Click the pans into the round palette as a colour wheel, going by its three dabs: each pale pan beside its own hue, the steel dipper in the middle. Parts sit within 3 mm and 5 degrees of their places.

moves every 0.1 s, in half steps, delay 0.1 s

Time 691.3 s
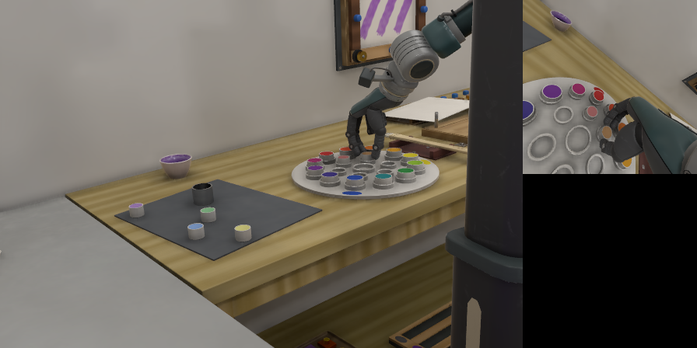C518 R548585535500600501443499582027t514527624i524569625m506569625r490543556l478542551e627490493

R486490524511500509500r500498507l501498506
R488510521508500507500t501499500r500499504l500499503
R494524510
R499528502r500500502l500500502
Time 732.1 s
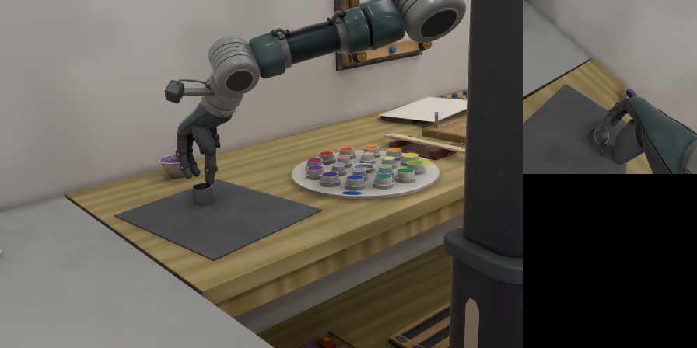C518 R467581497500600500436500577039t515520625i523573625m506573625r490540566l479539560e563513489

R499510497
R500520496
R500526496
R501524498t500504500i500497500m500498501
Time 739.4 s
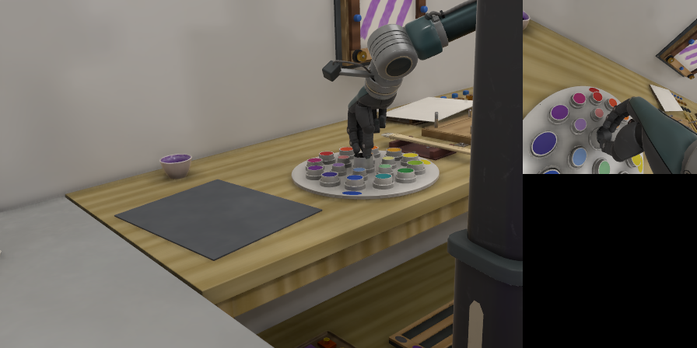C518 R544582523499600499483500599016t514527625i523559624m506559623r490540566l479539560e623501488

R503504490499500497500t503508499m500509504
R501490491501500498500t503500499i502517502m500516503
R500488493t502492499i502523501m500521502
Rt500488500i500513500m500519500
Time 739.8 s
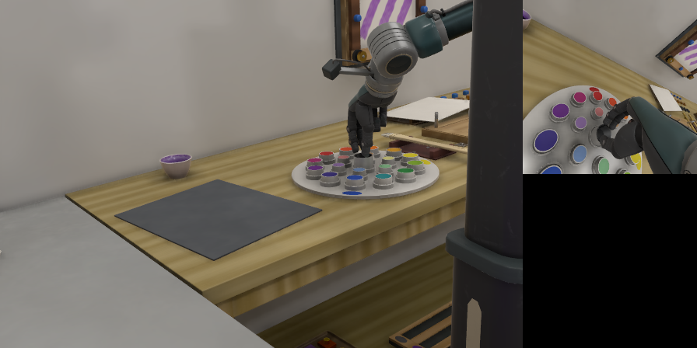C518 R544581523500600499483501599030t517530624i525575626m506574627r490540566l479539560e624501487

R499496495t499490500i499501499m500503499
R498502496t499495500i499494499m500494498
R499510497t499498500m500492499
R498518499
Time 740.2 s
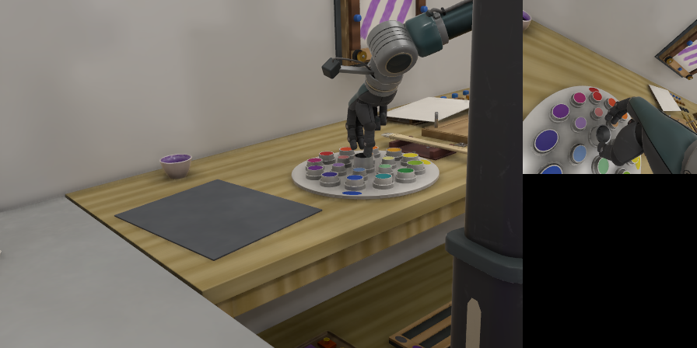C518 R544581522500600499483501599041t516520624i524576625m506577625r490540566l479539560e624501487

R499522497
R499520497t500504500i500496500m500495500e495504501
R499512497
R498504499i500496500m500495500
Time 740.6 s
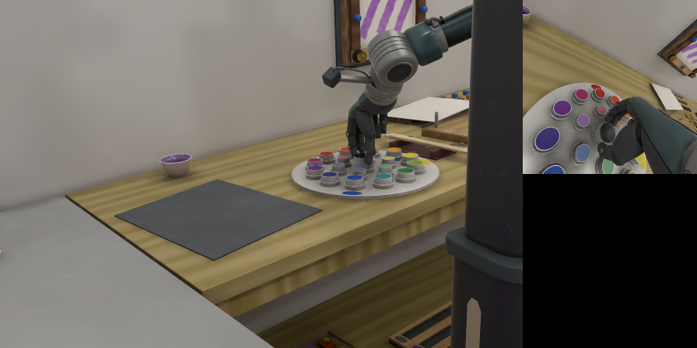C518 R544585522500600499483501599034t515522624i524572625m506571625r490540566l479539560e623502487

Rt499500500i500496500m500496500
Rt500502500i499500500m500499500
Rt500507499i499498500m500498499r500500498l500500498
R499496497t501512498i499497499m500496498r500500497l501500497
R499492497i500496499
R499490497t501511498i500494499m500493498r500500497l501501497
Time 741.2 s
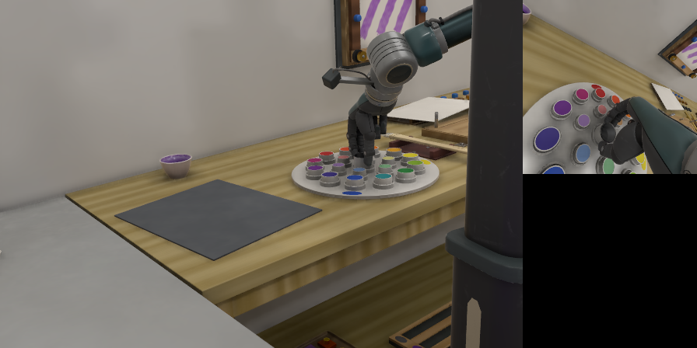C518 R544585522500600499483501599031t515524624i524570625m506570625r490540564l479539558e623502487

R498488499r500500497
Rt501511498l500500498
Ri499494499r500500497l500500498
hold
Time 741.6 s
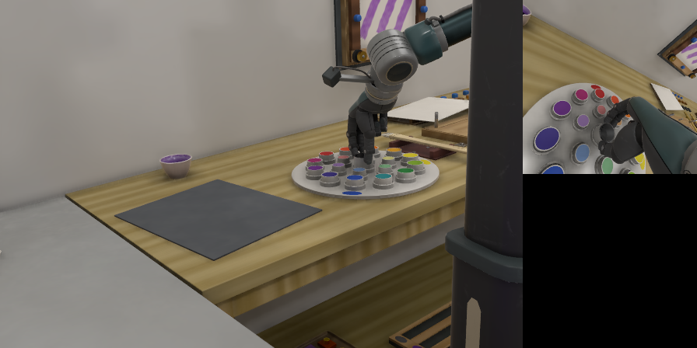C518 R544584522500600499483501599030t515524625i524569625m506569625r490540561l479540555e623502487

Rt501512497r500501497l500501498
hold
R499494497t501509498i499496499m500495499r500500498l500500499
R499492497t500503500i500499500m500498500r500499500
